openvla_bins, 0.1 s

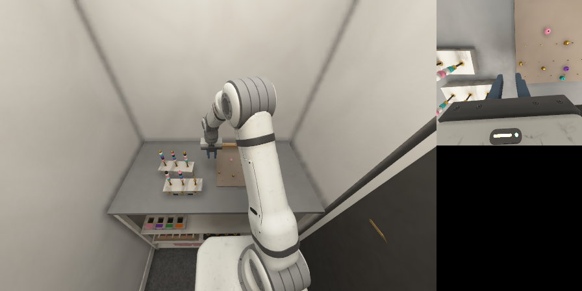R -36 60 827, 0 72 69, 100 -2 2, 25. Base. Camera 1617, 0 -72 -69

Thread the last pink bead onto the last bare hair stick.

141 126 141 128 128 128 59 128 128 128
